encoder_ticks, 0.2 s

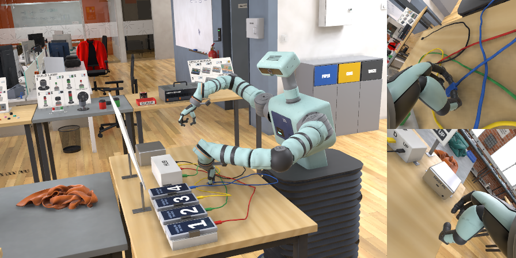R joints 87 104 -62 124 102 -74 71, 499 -331 131, 0 0 -100, 100 0 0, 14, tips 14 21 90, 14 58 91, 6 36 62. L joints 81 54 -59 83 142 -96 -41, 536 137 5, 2 5 -100, 39 92 6, 3, tips 15 -27 89, 18 -50 91, 5 -37 54. Torso joints 161. Base. Camera 1010 1603 696, -26 -92 -28, -96 28 -5
3039,3228,1338,3458,3207,1205,2851,14,14,21,90,14,58,91,6,36,62,2970,2660,1373,2998,3669,960,1580,3,15,-27,89,18,-50,91,5,-37,54,161,0,0,2048

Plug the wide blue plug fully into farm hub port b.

3038,3229,1338,3458,3206,1206,2850,14,14,20,90,14,58,91,6,36,62,3002,2661,1370,3007,3677,961,1628,0,17,-42,82,18,-34,82,5,-38,53,162,0,0,2048
